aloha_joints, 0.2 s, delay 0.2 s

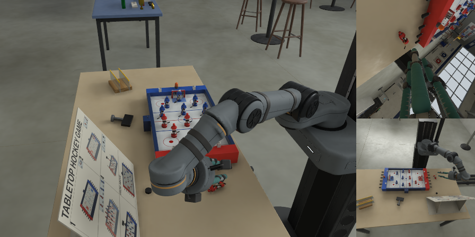R joints -16 -13 68 51 -75 151 -68, 474 121 108, -59 -55 -59, 61 -78 12, 37. Torso joints 709. Base. Camera 718 746 739, -16 -82 -55, -98 18 1
[-0.274, -0.232, 1.185, 0.887, -1.316, 2.642, -1.184, 0.29, 0.709, 0.000, 0.000, 0.000]

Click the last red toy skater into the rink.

[-0.249, -0.178, 1.256, 0.771, -1.286, 2.695, -0.995, 0.29, 0.709, 0.000, 0.000, 0.000]
